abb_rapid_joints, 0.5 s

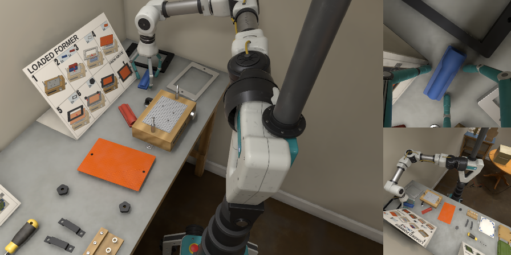R joints 74 95 -90 86 -88 71 1, 373 -615 12, 0 0 -100, -98 18 0, 75, tips 0 -44 199, 38 22 199, -38 22 199. Torso joints 349. Base. Camera 186 442 930, -2 -66 -75, -99 -7 9
MoveAbsJ [74.2,94.8,-90.4,86.1,-87.6,71.5,1.2], vmax, fine, tool0;
g_MoveTo 74.8;
Set_thumb [0.0,-44.0,199.4];
Set_index [37.5,21.9,199.2];
Set_middle [-38.3,21.7,199.2];
Set_torso [348.7];
Set_base [0.0,0.0,0.0];

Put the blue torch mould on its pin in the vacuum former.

MoveAbsJ [74.1,94.8,-90.5,86.1,-87.7,71.2,1.3], vmax, fine, tool0;
g_MoveTo 63.8;
Set_thumb [0.0,-36.4,199.5];
Set_index [33.5,18.9,199.2];
Set_middle [-34.4,19.5,199.1];
